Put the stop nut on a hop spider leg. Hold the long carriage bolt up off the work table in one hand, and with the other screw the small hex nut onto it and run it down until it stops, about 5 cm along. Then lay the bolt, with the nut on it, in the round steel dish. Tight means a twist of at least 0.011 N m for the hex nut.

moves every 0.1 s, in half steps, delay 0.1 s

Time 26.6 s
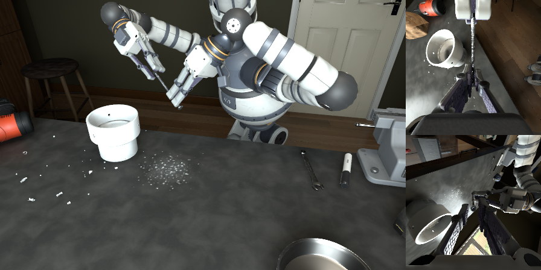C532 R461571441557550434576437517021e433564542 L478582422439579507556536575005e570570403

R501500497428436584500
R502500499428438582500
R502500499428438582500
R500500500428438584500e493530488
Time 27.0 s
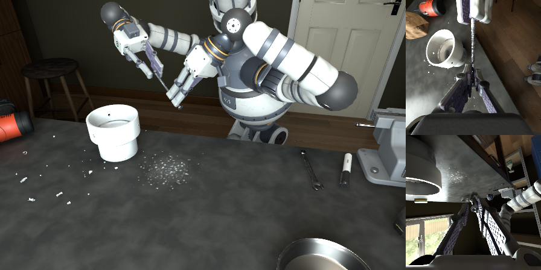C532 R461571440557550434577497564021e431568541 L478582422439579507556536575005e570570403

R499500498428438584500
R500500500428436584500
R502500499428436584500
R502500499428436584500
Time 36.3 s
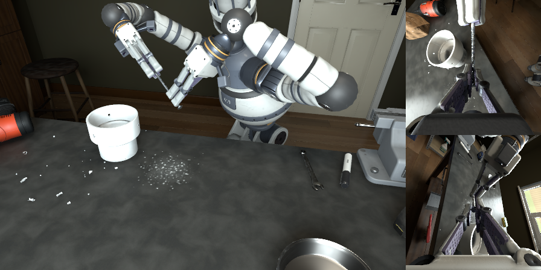C532 R461571440557549434471438428008e437554544 L478582422438578507555536575005e570570403

R500500500574564416500
R500500500572564416500
R500498500572562418500e523472498
R500498500574564418512
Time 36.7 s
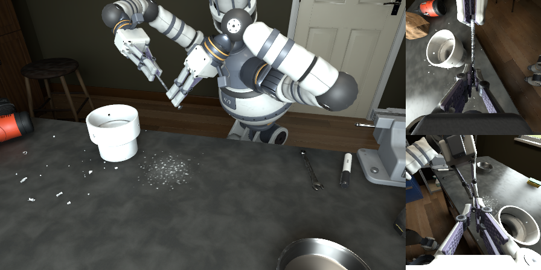C532 R461571440557549434422509438008e442548544 L478582422438578507555536575005e570570403

R500500500572564418500
R500500500567560422500
R500498500544538450500
R500500500520516480500
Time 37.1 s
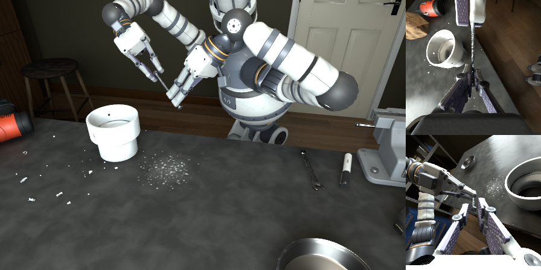C532 R461571440557549434426566486020e447543543 L478582422438578507555536575005e571570403

R500500500
hold
hold
hold
hold
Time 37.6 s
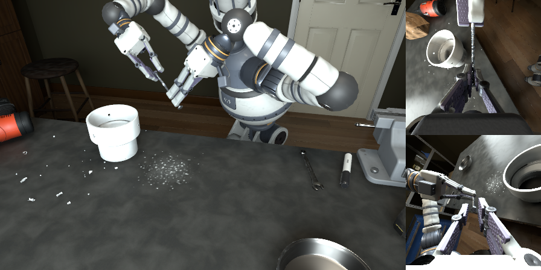C532 R461571440556550434427567488020e447543543 L478582422438578507555537575005e571570403

R500502500471474532500
R500502500442450564500e472528506
R500502500428438582500
R500500500428436584500
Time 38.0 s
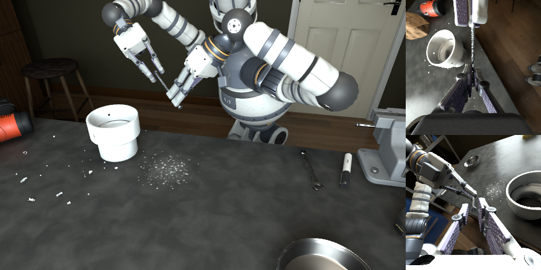C532 R461571440557550434418529451020e443547544 L478582422438578507555536575005e570570403

R500498500428436584500
R498502501426436584500
R498502501426436584500e473534501
R500502500428436584500
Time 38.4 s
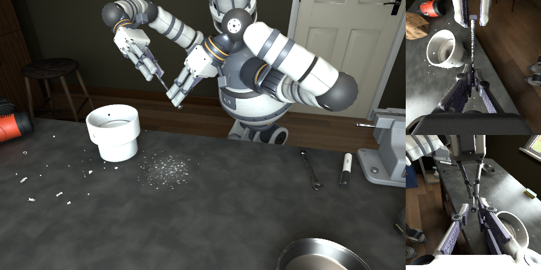C532 R461571440557550434453455425020e439552544 L478582422438578507555537575005e571570403

R500500500428436584500
R498502501428436584500
R498500501428438582500
R499500498428436582500e485534493
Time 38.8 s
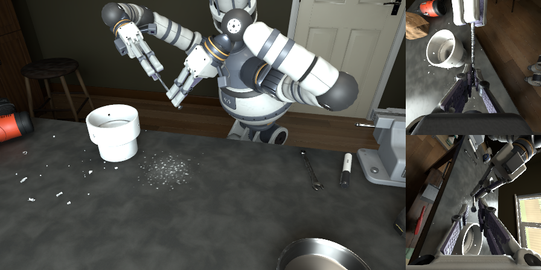C532 R461571440557550434522414454020e435558544 L478582422438578507555536575005e571570403

R499500498428436584500
R499500498428438584500
R502500499426436584500e488532490
R500500500426436584500
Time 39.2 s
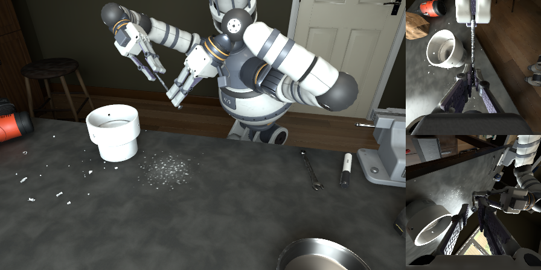C532 R461571440557550434576437517020e432564542 L478582422438578507555537575005e571570403

R499500498428436584500
R500500500430438583500
R502498499428438584500e494526489
R502500499428436584500
